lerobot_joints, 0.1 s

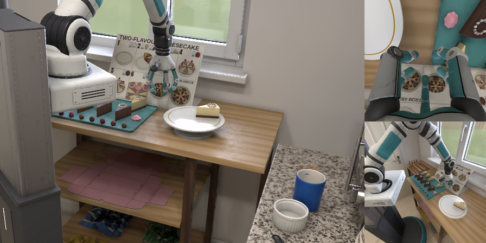R joints -24 43 100 0 37 -50, 559 218 116, 0 -1 -100, 28 96 0, 57, tips 0 -36 146, 34 -11 146, 21 30 146, -22 30 146, -34 -11 146. Torso joints 849. Base. Camera -438 -1146 727, 58 71 -41, 79 -61 6
{"j1.pos": -23.6, "j2.pos": 42.6, "j3.pos": 100.3, "j4.pos": -0.4, "j5.pos": 37.0, "j6.pos": -49.9, "grip.pos": 36, "thumb_x.pos": 0.0, "thumb_y.pos": -36.1, "thumb_z.pos": 146.1, "index_x.pos": 34.5, "index_y.pos": -11.2, "index_z.pos": 146.3, "middle_x.pos": 21.5, "middle_y.pos": 29.9, "middle_z.pos": 146.3, "ring_x.pos": -21.5, "ring_y.pos": 29.9, "ring_z.pos": 146.3, "little_x.pos": -34.4, "little_y.pos": -11.1, "little_z.pos": 146.3, "t1.pos": 849.1, "forward.pos": 0.0, "left.pos": 0.0, "turn_left.pos": 0.0}

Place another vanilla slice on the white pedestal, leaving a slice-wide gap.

{"j1.pos": -29.7, "j2.pos": 44.7, "j3.pos": 98.9, "j4.pos": 0.0, "j5.pos": 36.0, "j6.pos": -41.0, "grip.pos": 36, "thumb_x.pos": 0.0, "thumb_y.pos": -36.2, "thumb_z.pos": 146.1, "index_x.pos": 34.6, "index_y.pos": -11.2, "index_z.pos": 146.2, "middle_x.pos": 21.6, "middle_y.pos": 30.0, "middle_z.pos": 146.3, "ring_x.pos": -21.7, "ring_y.pos": 29.9, "ring_z.pos": 146.3, "little_x.pos": -34.5, "little_y.pos": -11.0, "little_z.pos": 146.3, "t1.pos": 849.1, "forward.pos": -0.3, "left.pos": 0.0, "turn_left.pos": 0.0}
